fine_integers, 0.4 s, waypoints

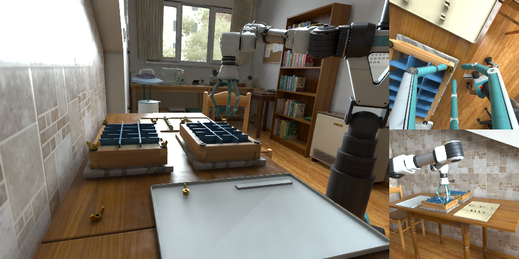R 235 -528 109, -1 2 -100, -63 78 2, 45, tips 0 -30 200, 25 14 200, -25 14 200. Base. Camera 1143 -177 288, -85 -47 -26, -49 87 5
23520,-52848,10945,10497,-29547,-326,4475,0,-2966,19999,2451,1372,19969,-2465,1448,19985,0,0,0

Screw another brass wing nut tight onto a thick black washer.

23950,-52933,11197,10532,-29624,-47,4040,0,-2200,19998,1903,1077,19966,-1921,1096,19982,-11,97,6
